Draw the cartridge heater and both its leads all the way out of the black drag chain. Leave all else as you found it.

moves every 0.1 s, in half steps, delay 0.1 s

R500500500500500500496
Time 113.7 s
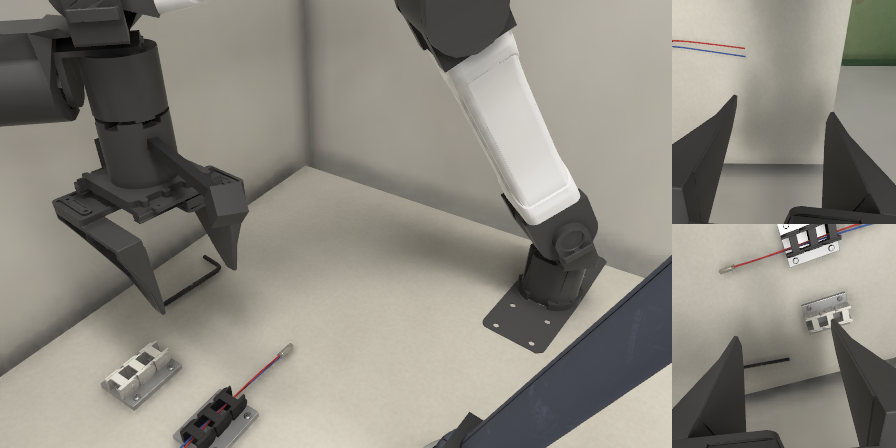C535 R466582340499600500435500424075 L426582275499600501435500424075

R508504502501488498500
R518508503501468496492
R530518505500442492500
R539528508502420488492
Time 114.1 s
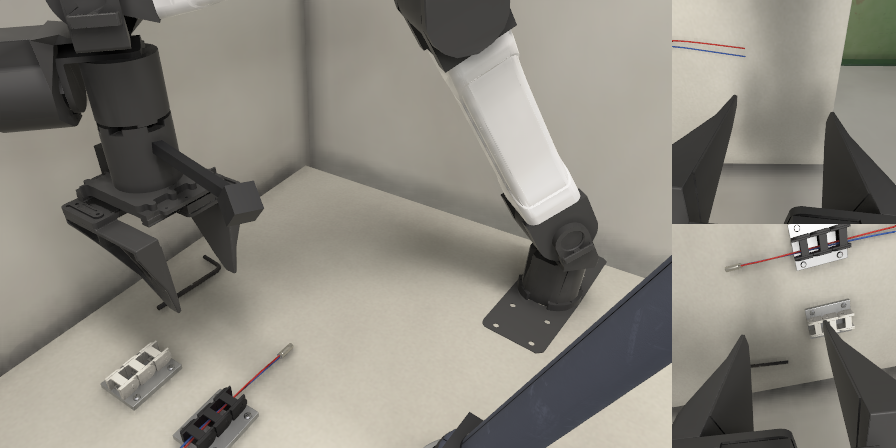C535 R468583340501600501445501417063 L426582275499600501435500424075

R543536509502406486500
R543540511502400486492
R538544512502400486500
R534544511502400486500
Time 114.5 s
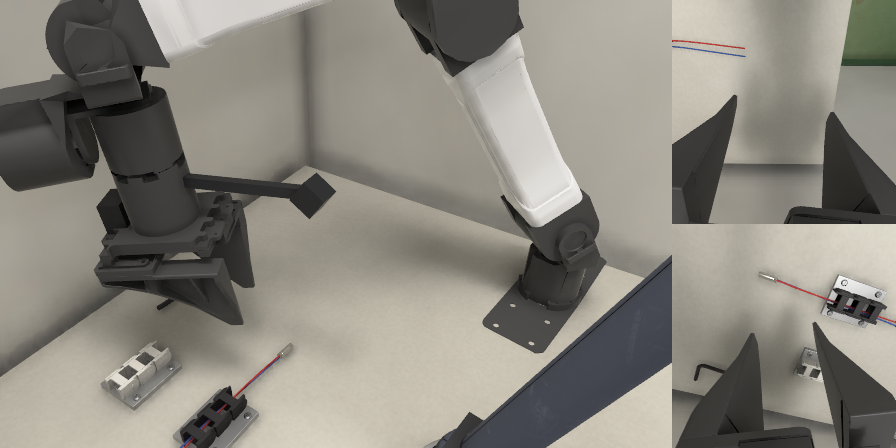C535 R476589342509599505502505400047 L426582275499600501435500424075

R533544508502400486500
R529546507500400485500
R524544505502408488500
R515538505501424490500
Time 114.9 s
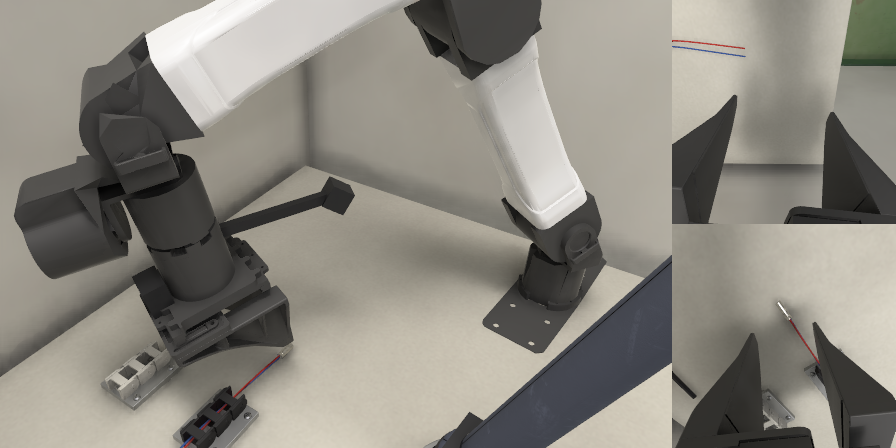C535 R482598343513598513561502421047 L426582275499600501435500424075

R510526503500450494500
R504512501501474498500
hold
R499500502
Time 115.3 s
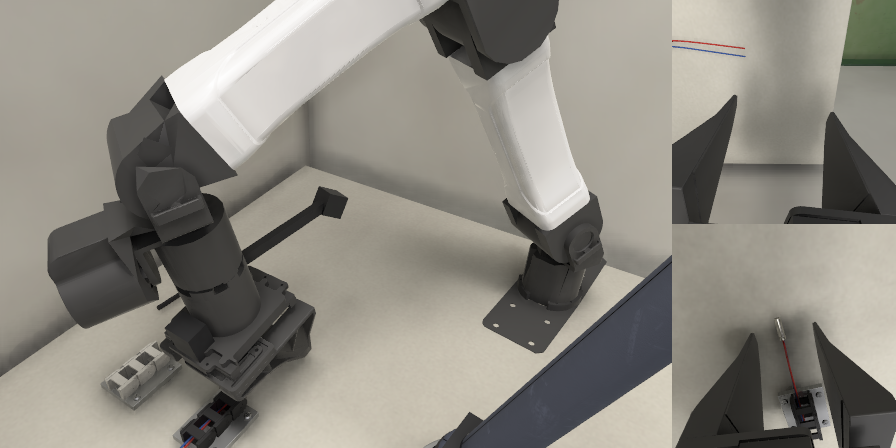C535 R484602344512598517581500442047 L426582275499600501435500424075

R499500502500500500489
R496504501500498500500
R493512502500494500486
R491520501
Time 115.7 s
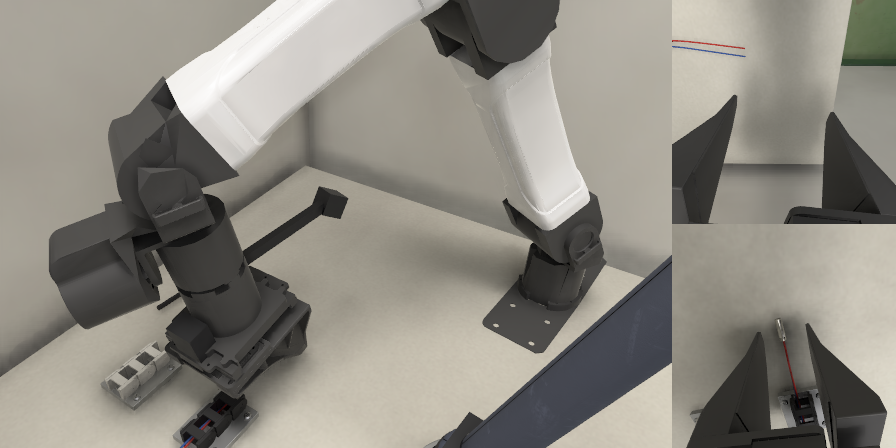C535 R484603344512598517581500442027 L426582275499600501435500424075

R496524501500494500491
R497520501
R499514502
hold
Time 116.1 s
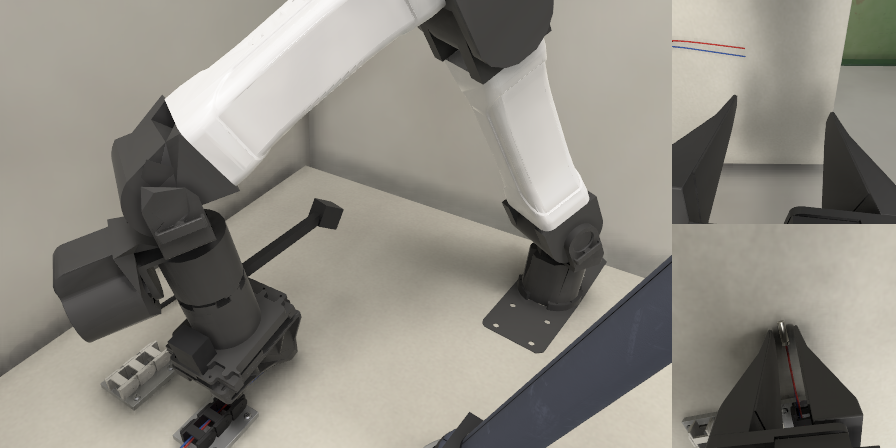C535 R483606344512598517583500444017 L426582275499600501435500424075

R499506502500498500483
hold
hold
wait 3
R510498507501500498500
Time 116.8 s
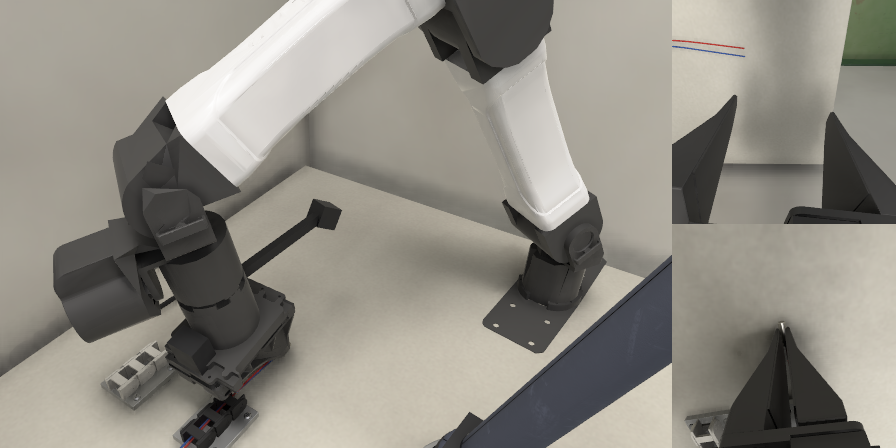C535 R483606344511598518583501445005 L426582275499600501435500424075

R517490520501500496500
R528488538503500497500
R536488553504500495500
R547492569506500494500
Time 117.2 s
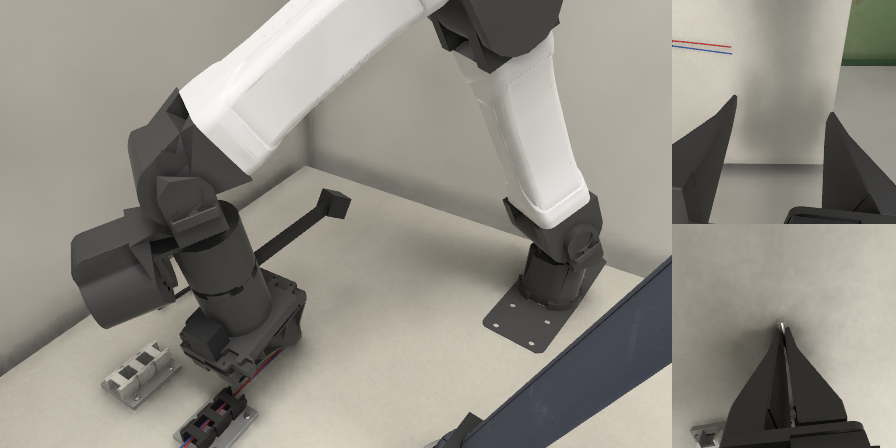C535 R486605349512597519583500444005 L426582275499600501435500424075

R557494581508500494500
R561496586510502495500
R562496589510502495500
R563498587508500494500
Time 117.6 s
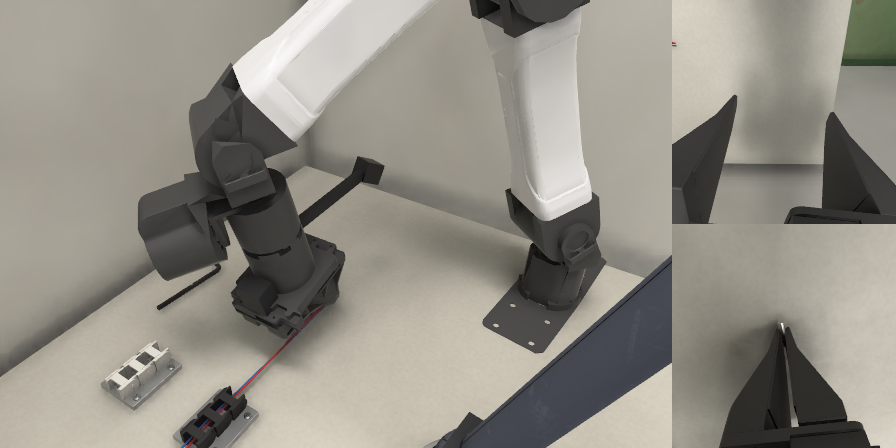C535 R497604364517596524582500443005 L426582275499600501435500424075

R565500587508500494500
R565502585508500494500
R564502585510500495500
R564500585510500495500
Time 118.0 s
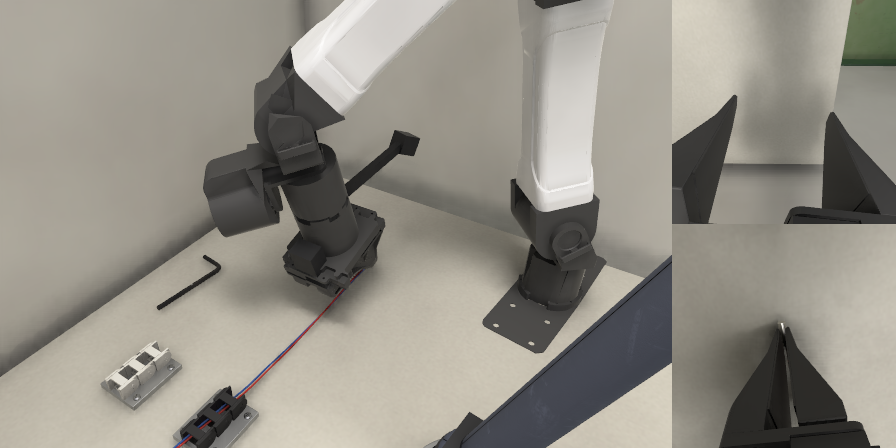C535 R509604379521593529582500443005 L426582275499600501435500424075

R563498587510500495500
R557500579508500494500
R549504566506500495500
R537510549505500497500
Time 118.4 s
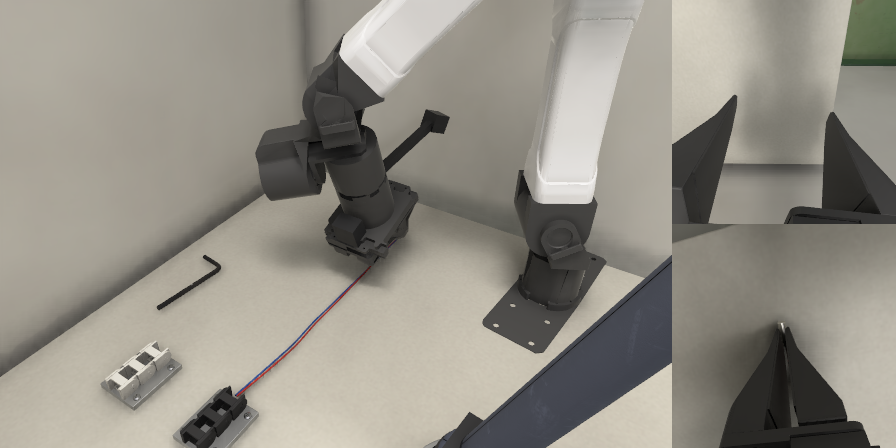C535 R520604394524591534581500442005 L426582275499600501435500424075

R525514533
R513510519503500499500
hold
hold
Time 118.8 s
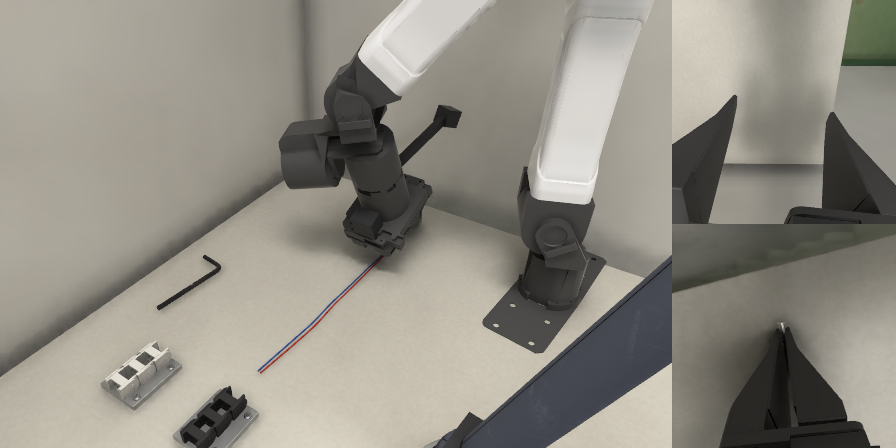C535 R524606400526589537581500442005 L426582275499600501435500424075

hold
R496506499497498501521
hold
hold
hold
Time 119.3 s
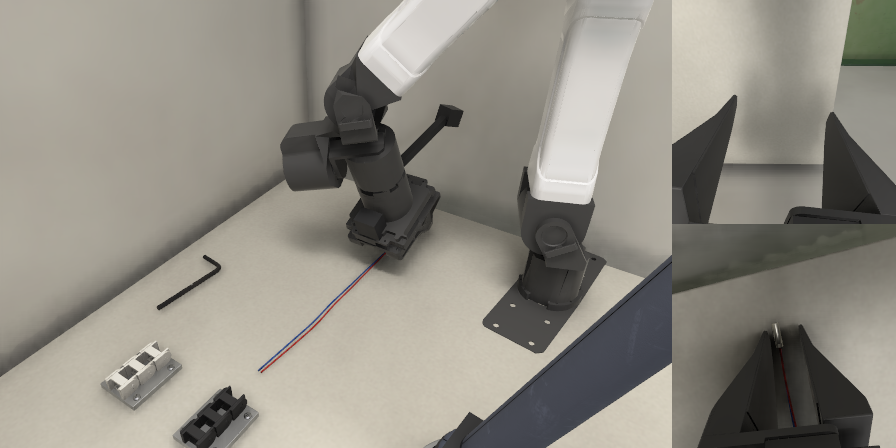C535 R525606400528589536581498442025 L426582275499600501435500424075

R485498500
R482484497
R476458488
R476426478
R477412472
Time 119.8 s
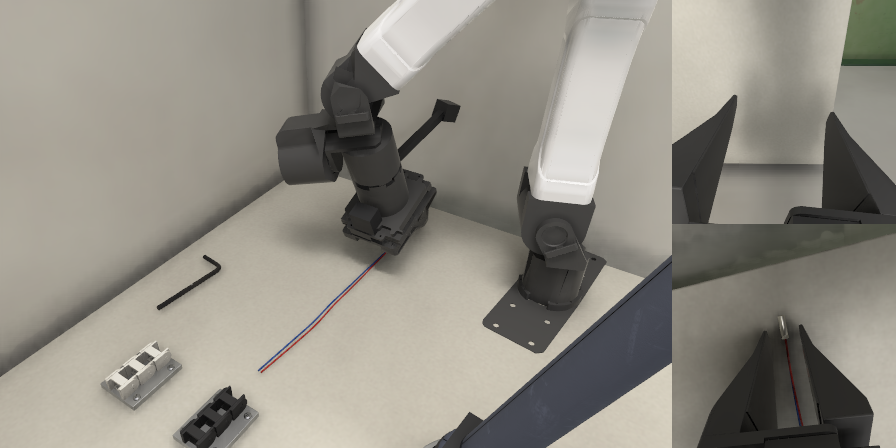C535 R523602399526590536582500443026 L426582275499600501435500424075

R483416474
R490440480
R495468488
hold
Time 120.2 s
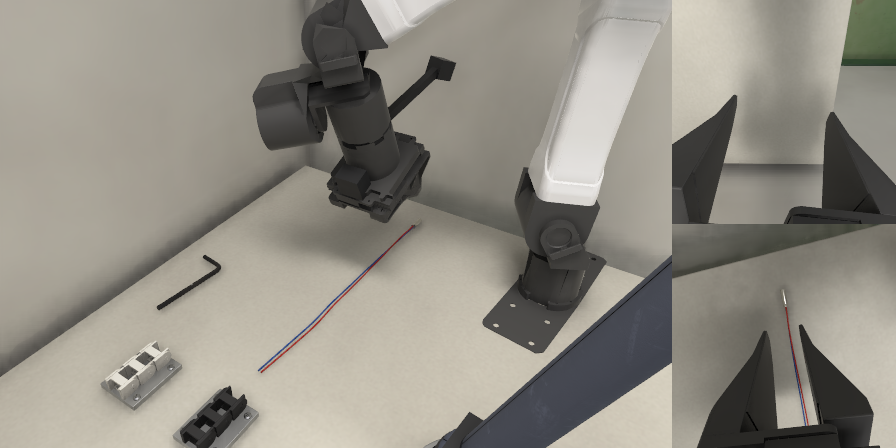C535 R520588395525590536582500443026 L426582275499600501435500424075

hold
hold
hold
hold
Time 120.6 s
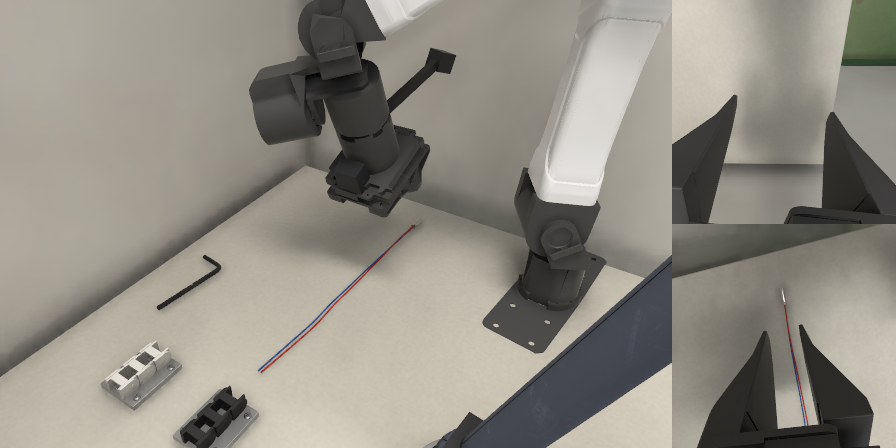C535 R519586395525590536582500443026 L426582275499600501435500424075

hold
hold
hold
hold
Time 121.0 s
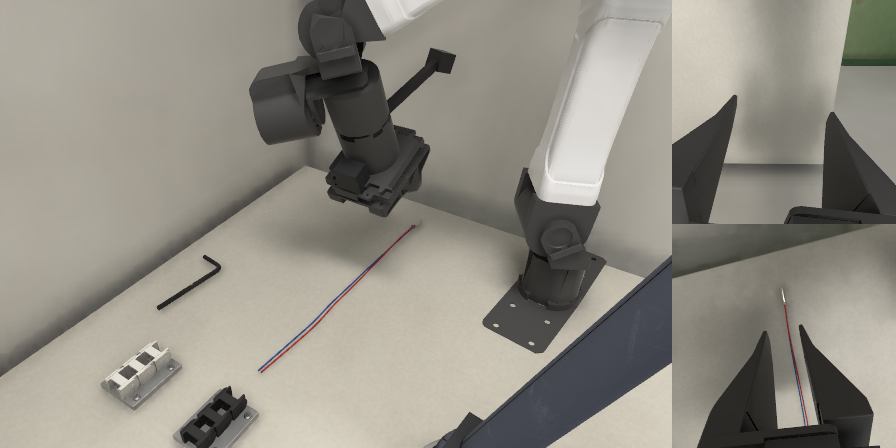C535 R519586395525590536582500443026 L426582275499600501435500424075

hold
hold
hold
hold
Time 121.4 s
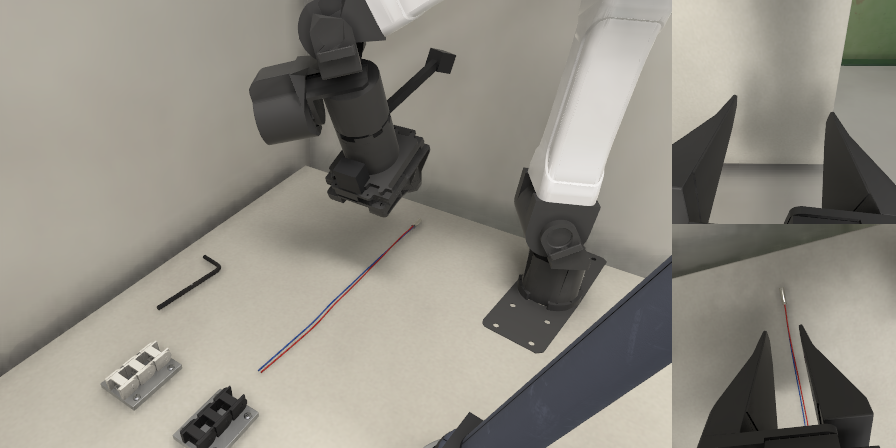C535 R519586395525590536582500443026 L426582275499600501435500424075

done
